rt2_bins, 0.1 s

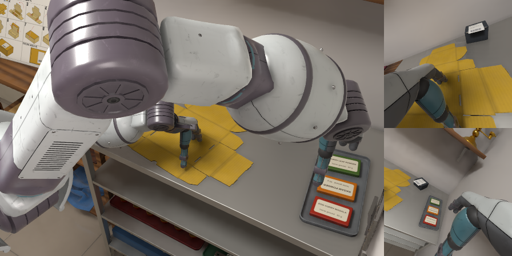R 568 -619 392, 0 0 -100, 100 0 0, 119, tips 21 -14 152, 30 130 154, 6 130 155. L 682 -113 29, -1 -16 -99, -94 -34 7, 119, tips 22 14 152, 30 -130 154, 3 -136 153. Base. Camera -144 -809 1085, 58 48 -66, 63 -78 -2

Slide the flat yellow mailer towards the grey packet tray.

0 128 128 128 128 128 128 0 128 128 128 128 128 128 128 128 128 127 120 128 128 128 128 0 128 128 128 128 128 128 128 128 128 128 128 128
